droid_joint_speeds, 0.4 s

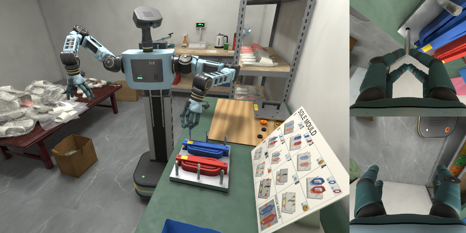R joints 25 132 -21 135 -56 71 112, 302 -360 197, 0 0 -100, 0 100 0, 112, tips 19 -66 131, 19 66 131, -19 66 131, -19 -66 131. L joints 62 77 -59 116 -88 74 73, 460 269 126, 22 -30 -93, 81 58 0, 6, tips 19 9 131, 19 -12 131, -19 -5 130, -19 5 130. Torso joints 683. Base. Camera 1237 321 603, -87 -12 -48, -12 99 -3

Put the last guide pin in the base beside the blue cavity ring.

[0.00, 0.00, 0.00, 0.00, 0.00, 0.00, 0.00, 0.00, 0.000, 0.000, 0.000, 0.000, 0.000, 0.000, 0.000, 0.000, 0.000, 0.000, 0.000, 0.000, -0.02, -0.03, -0.01, -0.06, 0.03, 0.00, -0.03, 1.00, 0.000, 0.000, 0.000, 0.000, 0.000, 0.000, 0.000, 0.000, 0.000, 0.000, 0.000, 0.000, 0.000, 0.000, 0.000, 0.000]
